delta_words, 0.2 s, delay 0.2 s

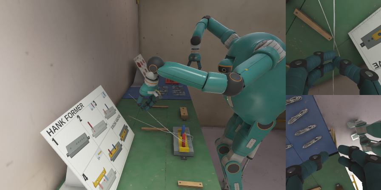R 380 304 1344, 0 100 0, 88 0 -47, 16, tips 0 -17 145, 12 16 147, -12 16 147. L -2 344 794, -21 92 32, -84 0 -55, 0, tips 0 7 144, 12 -5 144, -12 -5 143. Base. Camera 494, -1 33 94, 100 3 0

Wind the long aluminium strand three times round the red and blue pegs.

R right 0 open 1t500500500i500500500m500500500 L right 28 down 34 away 37 tipnear 8 cw 16 tipright 4t500497499i500503499m500502499 B500500500
